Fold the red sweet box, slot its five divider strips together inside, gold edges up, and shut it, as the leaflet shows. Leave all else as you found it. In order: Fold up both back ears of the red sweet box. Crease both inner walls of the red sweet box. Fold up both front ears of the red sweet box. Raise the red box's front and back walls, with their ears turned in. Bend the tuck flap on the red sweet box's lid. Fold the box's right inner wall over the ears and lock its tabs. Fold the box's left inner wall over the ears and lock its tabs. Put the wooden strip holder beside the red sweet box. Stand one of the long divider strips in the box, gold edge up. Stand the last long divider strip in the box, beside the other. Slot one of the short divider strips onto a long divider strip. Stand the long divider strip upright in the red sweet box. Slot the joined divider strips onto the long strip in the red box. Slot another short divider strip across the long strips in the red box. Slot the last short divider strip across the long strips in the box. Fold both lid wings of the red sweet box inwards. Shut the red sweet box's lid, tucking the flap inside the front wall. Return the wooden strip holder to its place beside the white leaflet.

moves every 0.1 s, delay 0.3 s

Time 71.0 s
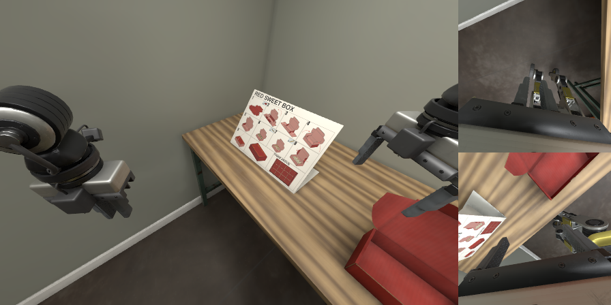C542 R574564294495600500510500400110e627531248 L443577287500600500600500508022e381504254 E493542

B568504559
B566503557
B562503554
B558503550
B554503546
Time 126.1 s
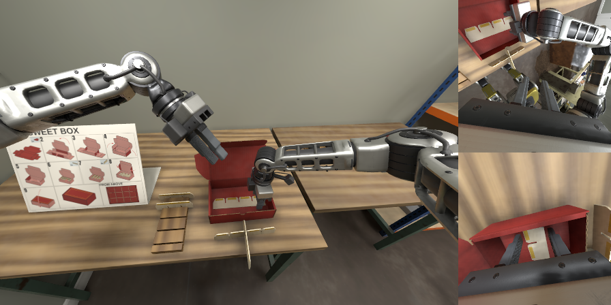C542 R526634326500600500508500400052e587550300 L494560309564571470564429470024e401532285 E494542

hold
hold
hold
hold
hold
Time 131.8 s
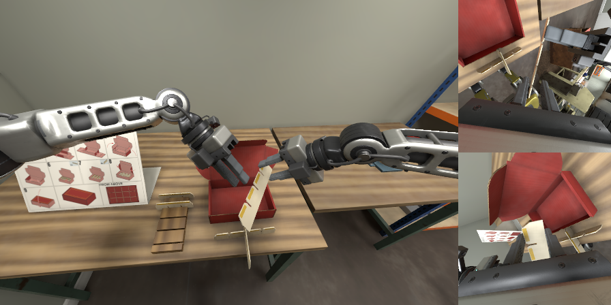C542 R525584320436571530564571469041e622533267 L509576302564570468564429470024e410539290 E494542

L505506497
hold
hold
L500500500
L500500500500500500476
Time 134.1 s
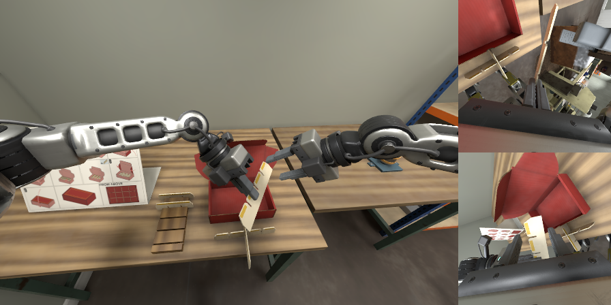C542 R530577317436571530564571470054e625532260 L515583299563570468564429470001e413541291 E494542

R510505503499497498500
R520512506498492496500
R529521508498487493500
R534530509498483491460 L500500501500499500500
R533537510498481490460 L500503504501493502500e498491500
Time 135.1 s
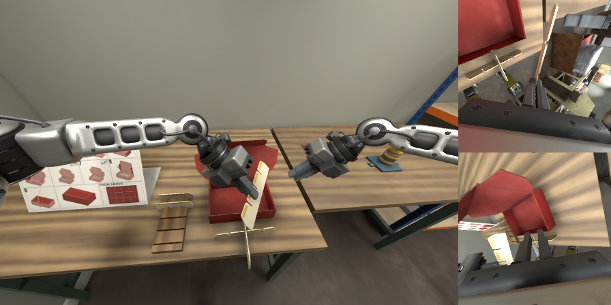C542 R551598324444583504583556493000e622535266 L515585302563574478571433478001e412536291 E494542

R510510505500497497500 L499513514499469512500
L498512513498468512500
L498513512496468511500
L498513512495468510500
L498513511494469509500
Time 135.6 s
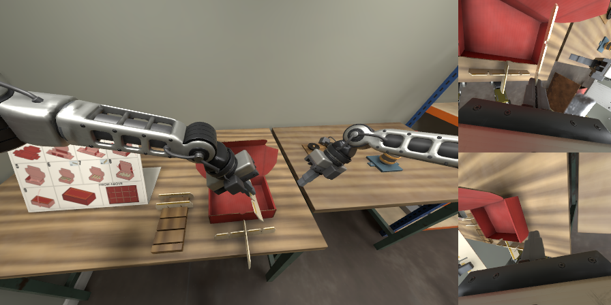C542 R560609328453588495588547508000e619536271 L515592309551586510584449518001e419523294 E494542

L499513510493469508500
L499513508492469508500
L499513508491469507500e528505503
L500514507490469506500
L501514507490469505500
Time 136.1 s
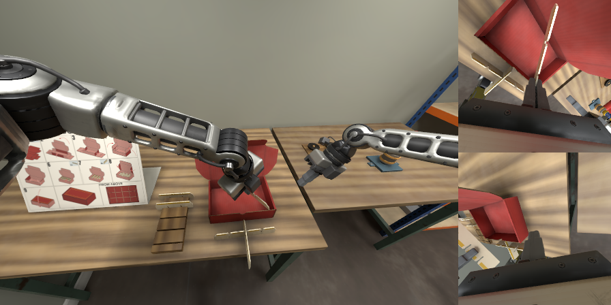C542 R560609328453588495588547508000e619536271 L514600316520595522562470573001e438522297 E494542

L501514507489470503500
L502513506489471501500
L502512506491476501500
L502511505494483500500
L502507503497491500500
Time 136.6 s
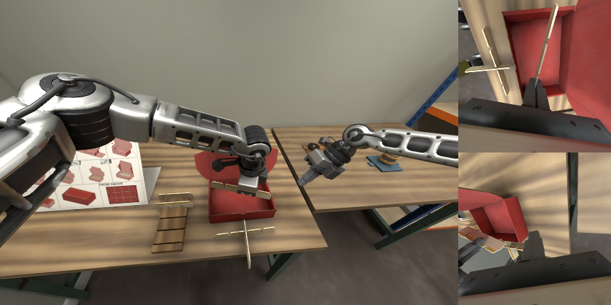C542 R560609328453588495588547508000e619536271 L514607320501600507512492599001e449529298 E494542

hold
hold
hold
L501511501501501499500
L502522501
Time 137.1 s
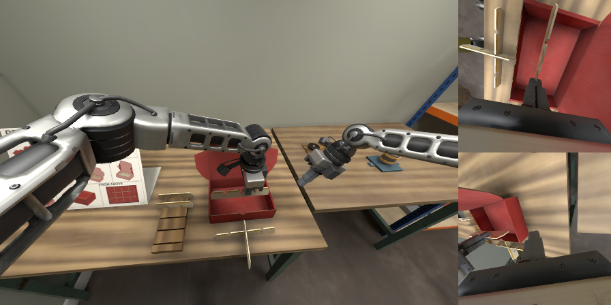C542 R560609328453588495588547508000e619536271 L515611321500600499490501599001e451533298 E494542

L502528500500500499500
L501528500
L500524500
L499518500
L500512500
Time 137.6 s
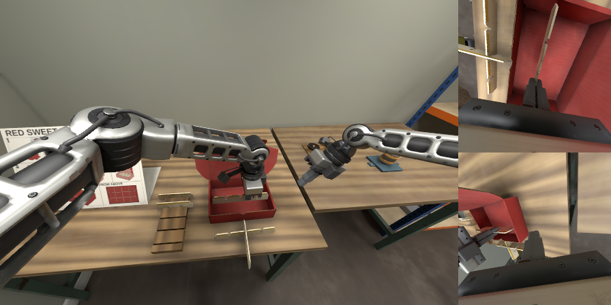C542 R560609328453588495588547508000e619536271 L516622321501600500490500600001e453540297 E494542

L500507500
hold
hold
hold
L500500500500500500514
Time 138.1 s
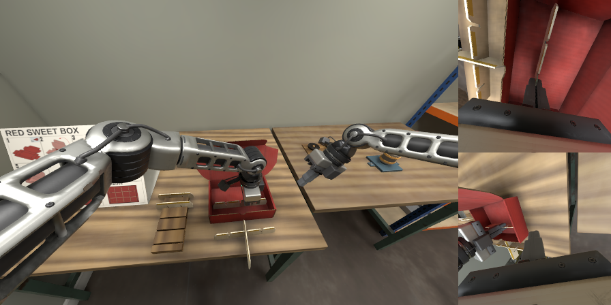C542 R560609328453588495588547508000e619536271 L516628321501600500490500600001e454543297 E494542

hold
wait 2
L500497500
L500492500
L500486500
L500483500
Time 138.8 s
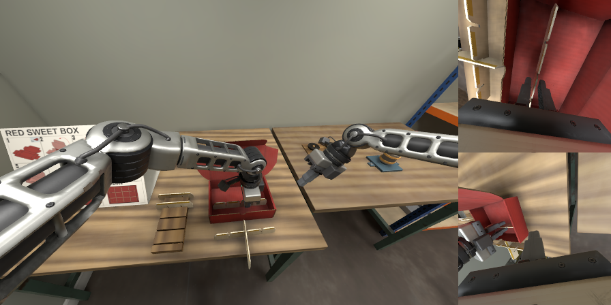C542 R560609328453588495588547508000e619536271 L516628321501600500490500600015e454543297 E494542

L500479501
L500476500
L499478496500504500505
L498486489500511500500
L497493483500520500500
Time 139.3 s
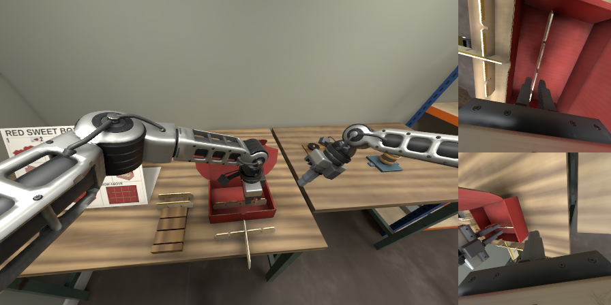C542 R560609328453588495588547508000e619536271 L516619322501600500490500600015e452537298 E494542

L497494480500528501500
L497494477500533501500
R501500500 L497495476499535500500e494490500
L497497477499535500500e496491500
L498498477500535501500e497497500
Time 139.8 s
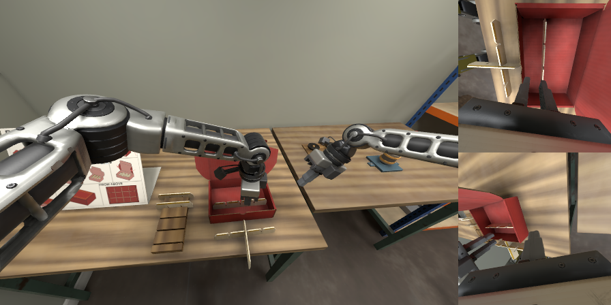C542 R560609328453588495588547508000e619536271 L514613314501600500525500597020e448532298 E494542

L499499477500534500500e498498500
L499500477500534500500
L499502478500535500500
L499503478500535501500
L500504481500530501500
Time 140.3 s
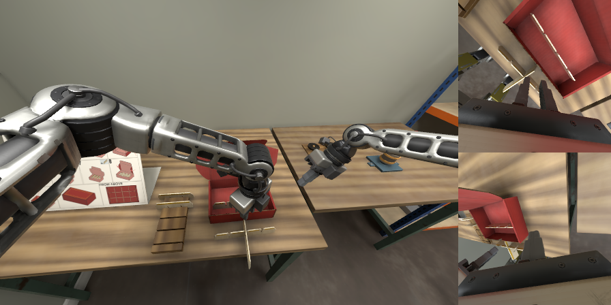C542 R561609328453588495588547508000e619536271 L513611301501600500580500560020e446529298 E494542

L500504485499523500500
L500503490499515500500
L500501496500506500500
hold
hold
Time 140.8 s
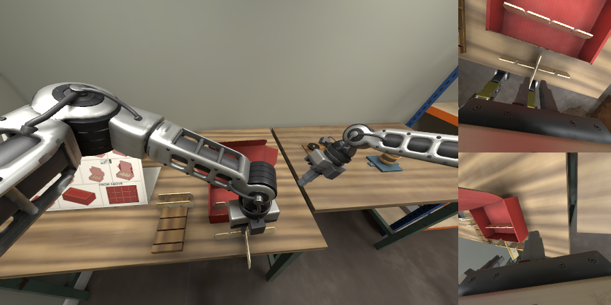C542 R561609328453588495588547508000e619536271 L513613291500600500600500510020e447529298 E494542

L500515500500500500500
L500530500500501500500
L499533501
L499528501
L500518500
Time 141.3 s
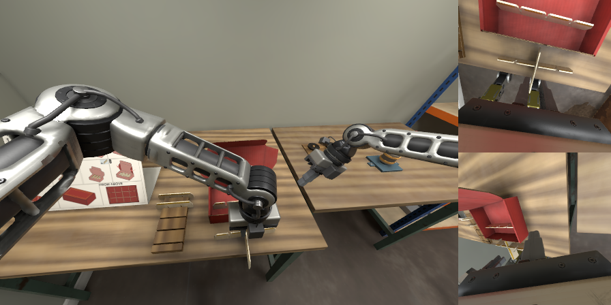C542 R561609328453588495588547508000e620536271 L513616290500600500600500507020e448531298 E494542

L501509500
L500504500
hold
hold
L500500500500500500480
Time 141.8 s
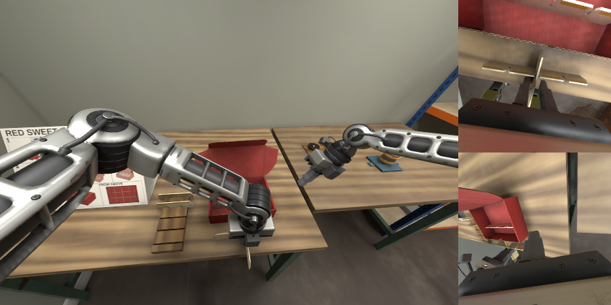C542 R561609328453588495588547508000e619536271 L513628290500600500600500506020e450539298 E494542

hold
hold
hold
hold
hold
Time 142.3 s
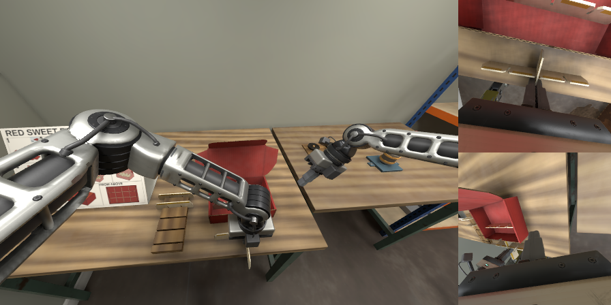C542 R561609328453588495588547508000e619536271 L513629290500600500600500506001e450539298 E494542

L500497500
L500493500
L500486500
L500481499
L500475496
L500471495
L499464507
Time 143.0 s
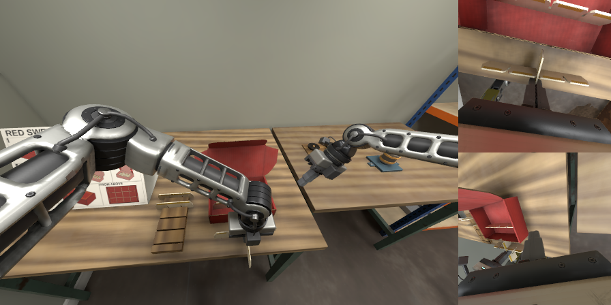C542 R561609328453588495588547508000e619536271 L513623290500600500600500506001e449536298 E494542

L498461523
L495475540
L493494553
L492508558500499500500
L492513557500499500500
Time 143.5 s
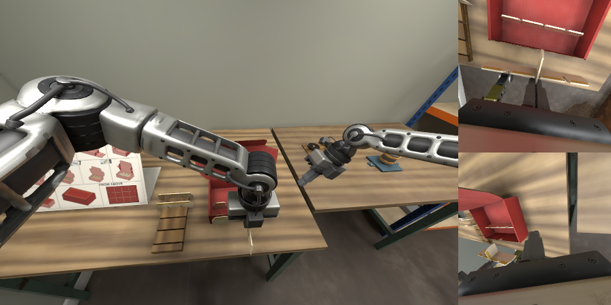C542 R561609328453588495588547508000e619536271 L512606299500600500600500506001e444526298 E494542

L493512546
L495509532
L498505517
hold
hold
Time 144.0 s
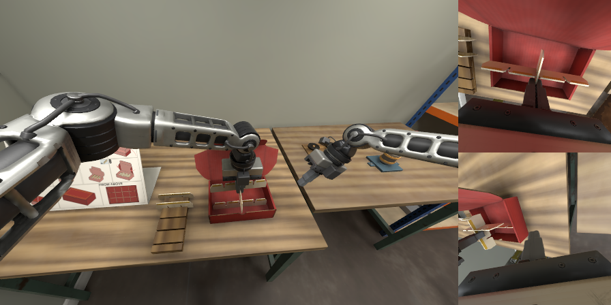C542 R561609328453588495588547508000e619536271 L508611325500600499600500507001e445533298 E494542

hold
hold
L500505501
L500511502499500500500
L501513502
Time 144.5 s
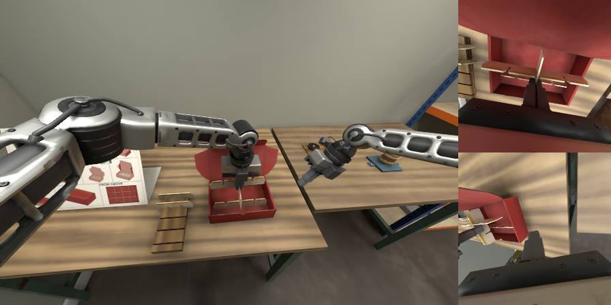C542 R561609328453588495588547508000e619536271 L508611326500600500600500507001e445534298 E494542

L501511501
L500507500
L500502500
hold
hold
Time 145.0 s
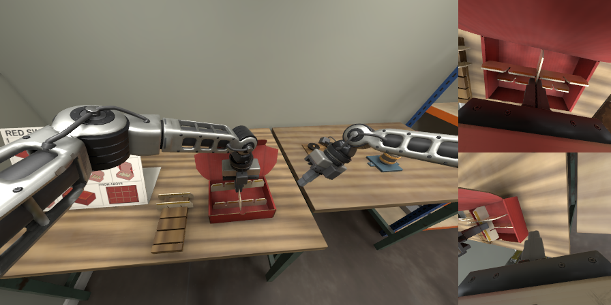C542 R561609328453588495588547508000e619536271 L508617327500600499600500507001e447537298 E494542

L500502500
L500505500
L501506500
L501505500
L500503499
hold
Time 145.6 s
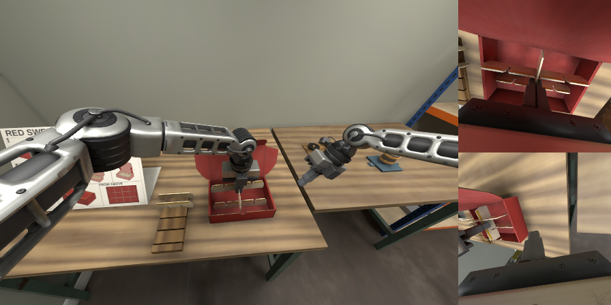C542 R561609328453588495588547508000e620536271 L508618327500600499600500507001e447538298 E494542

hold
hold
L500500501
L501502501
L502505500
L502506500
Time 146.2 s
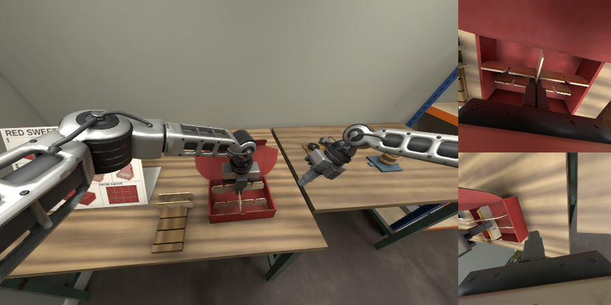C542 R561609328453588495588547508000e619536271 L508619327500600499600500507001e447539298 E494542

L502505501
L502504501
L501504500
L501504499
L500504500
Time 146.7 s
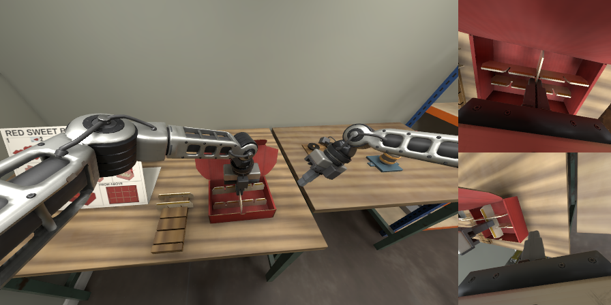C542 R561609328453588495588547508000e619536271 L509621327500600499600500507001e449540298 E494542

L500503500
L500503500
L500503500
L500504500
L500504500
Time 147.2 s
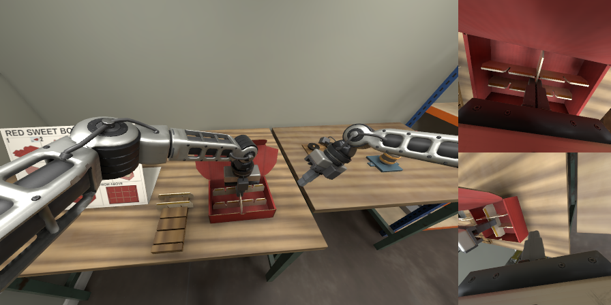C542 R561609328453588495588547508000e619536271 L509624327500600499600500507001e450542298 E494542

L500504500
L500504500
L500504500
hold
hold
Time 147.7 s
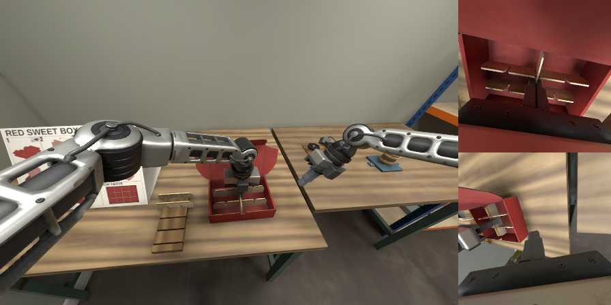C542 R561609328453588495588547508000e619536271 L509626327500600499600500507001e450543297 E494542

L500500500
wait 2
L500502500
L500505500
L500505500500499500500
L500504500500498500500
L500504499500498500500
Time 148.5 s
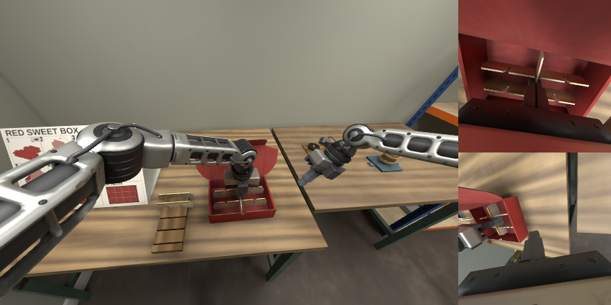C542 R561609328453588495588547508000e619536271 L509628327500600499600500507001e451545297 E494542

L500504499500497500500
hold
hold
L499502499
L499501499499500500514
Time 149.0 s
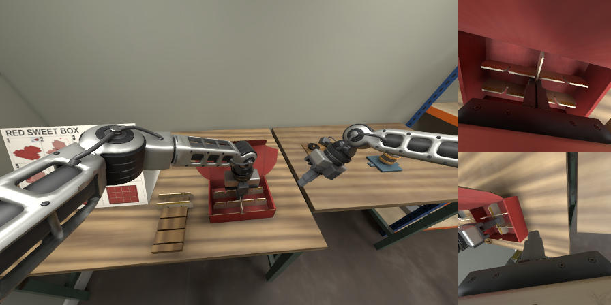C542 R561609328453588495588547508000e620536271 L510628328500600500599500511001e451545297 E494542

L499500499
L500500500
hold
L500499500
L500495500
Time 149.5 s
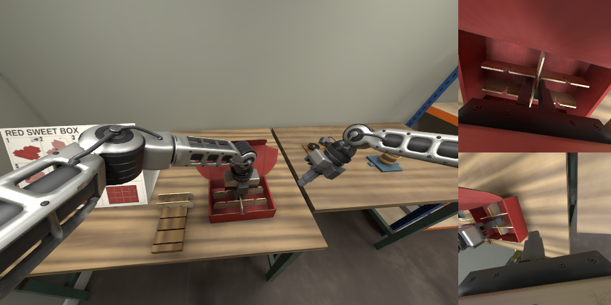C542 R561609328453588495588547508000e620536271 L509628327500600499599500511015e451545297 E494542

L500489500
L500484500
L500481500
L500478499e496484502
L497475499500498500505e493480502
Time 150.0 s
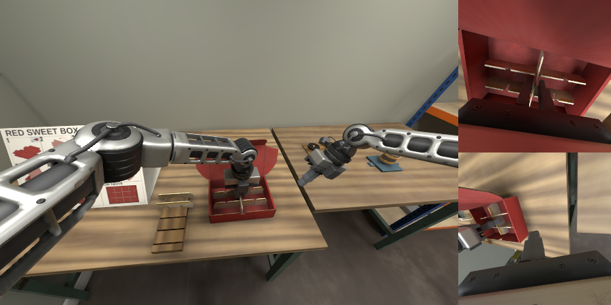C542 R561609328453588495588547508000e619536271 L509624327500600499599500511015e450542297 E494542

L483479493500487500500
L468484486500475500500
R499500500 L459488484500470500500
L457491486500469500500
L457494490500468501500
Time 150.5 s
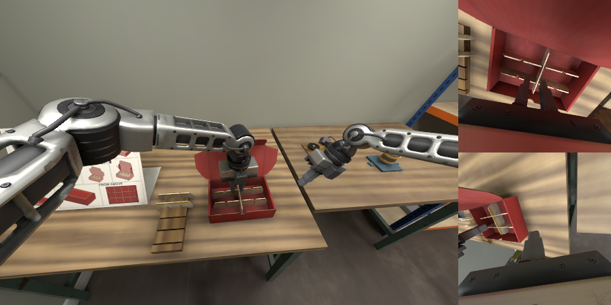C542 R561609328453588495588547508000e619536271 L502613324500600499596500530020e440532298 E494542

L456496493500469501500
L456499495500469500500
L456502496500469500500
L457504498500469500500
L458506500500469500500e471496484
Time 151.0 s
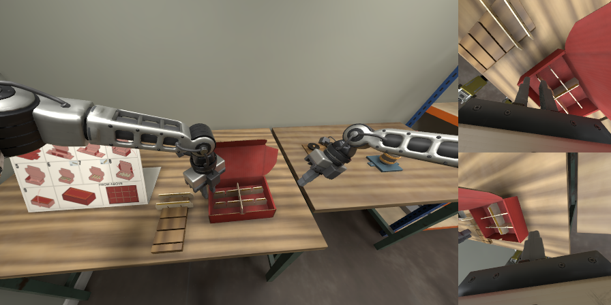C542 R560609328453588495588547508000e619536271 L478609319501600500562499578020e417526293 E494542

L460509500499469501500
L463510501499470501500
L472510501500476500500
L480508501500483500500
L490504500500491501500
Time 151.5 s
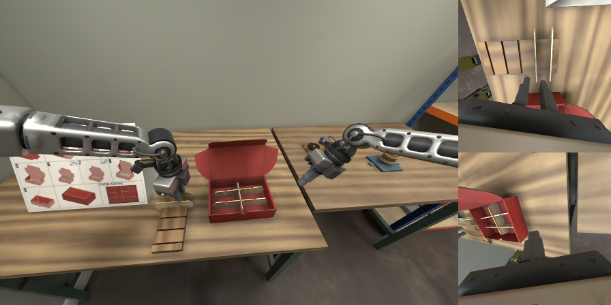C542 R560609328453588495588547508000e619536271 L456613319500600500508500600020e401526285 E494542

L497501500
hold
hold
L501511500
L501522500
L500524501
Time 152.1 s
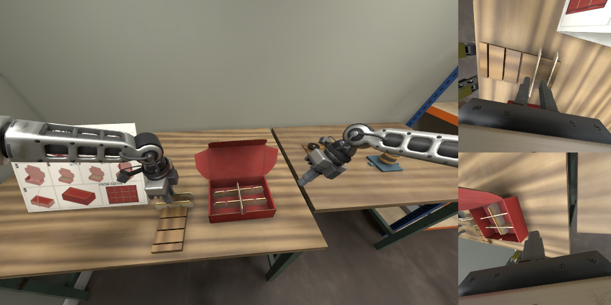C542 R560609328453588495588547508000e619536271 L450615319500600500492500600020e398527283 E494542

L500520500
L500514500
L500507500
L500503500
hold
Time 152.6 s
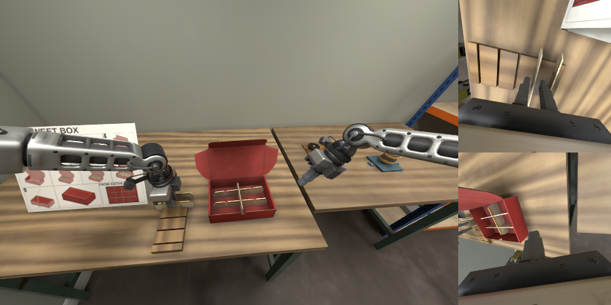C542 R560609328453588495588547508000e619536271 L450625319500600500492500600020e400533284 E494542

hold
L500499500500500500480
hold
hold
hold
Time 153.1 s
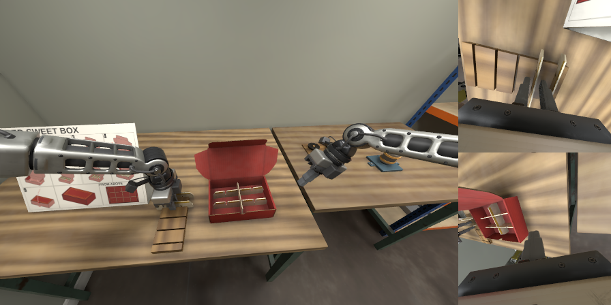C542 R560609328453588495588547508000e619536271 L450627319500600500492500600020e400533284 E494542

hold
hold
L500494500
L500487500
L500481500
L500478500
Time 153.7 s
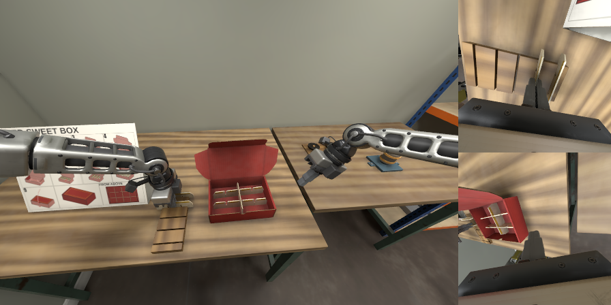C542 R560609328453588495588547508000e619536271 L450625319500600500492500600001e400533284 E494542

L500474501e496484496
L502472500500502500500e498483497
L509477498500513500500e502487500
L518484497500525500500e508492505
L523488498500530500500e512494508
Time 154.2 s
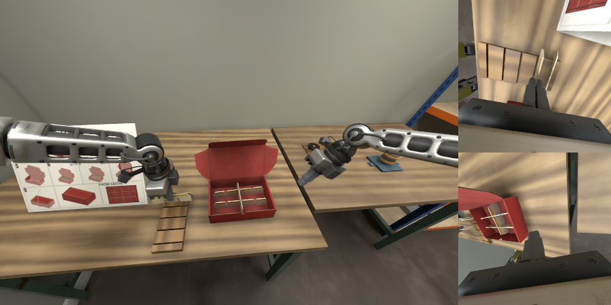C542 R560609328453588495588547508000e619536271 L451613319500600500493500600001e398525282 E494542

L525490498499531500500
L527494499499532500500
L529496501500531500500
L532499503500531500500
L534501504500531499500
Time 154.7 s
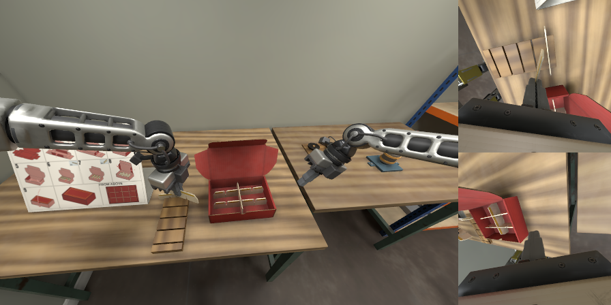C542 R560609328453588495588547508000e619536271 L463606318500600500546500589001e405522287 E494542

L535504506500531499500
L536505508500531500500
L538508510500531500500
L539510512500530500500e539509511
L533509511500525500500e534510508
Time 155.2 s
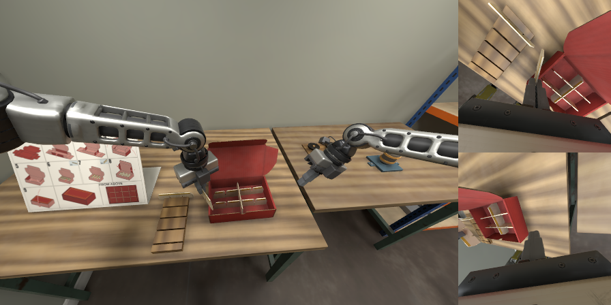C542 R561609328454588495588547508000e620536271 L482607321500600500588500548001e420526294 E494542

L524506509500518500500e523509504
L512504505500509499500e512506502
hold
hold
hold
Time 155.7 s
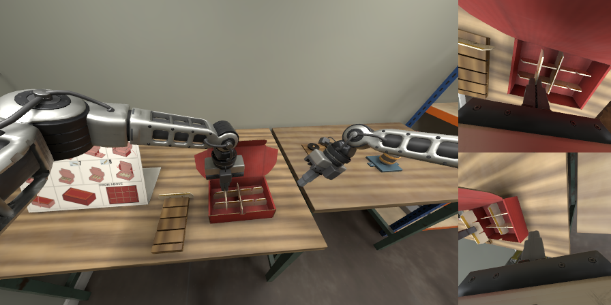C542 R560610328453588495588547508000e619536271 L497611325500600500600500510001e435531298 E494542

L500506500501501500500
L501512501
L501513501
L500510501
hold
